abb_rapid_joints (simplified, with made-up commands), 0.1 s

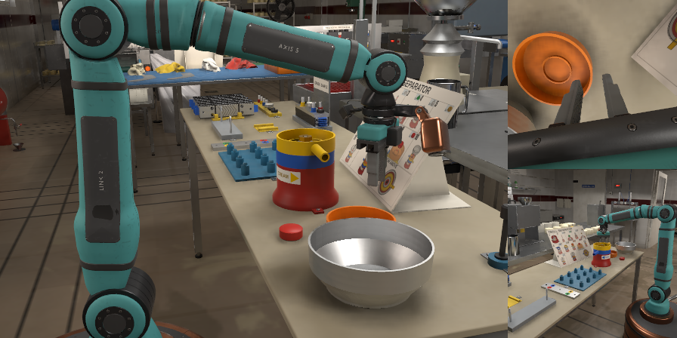R joints 30 -2 108 0 74 40, 546 -286 98, 0 0 -100, 94 34 0, 28. Camera -234 -986 445, 53 79 -30, 83 -56 -3
MoveAbsJ [30.5,-2.4,108.0,-0.1,74.2,39.6], v10, fine, tool0;
g_MoveTo 27.7;

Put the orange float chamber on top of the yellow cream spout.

MoveAbsJ [30.5,-2.4,108.3,-0.1,73.8,39.6], v20, fine, tool0;
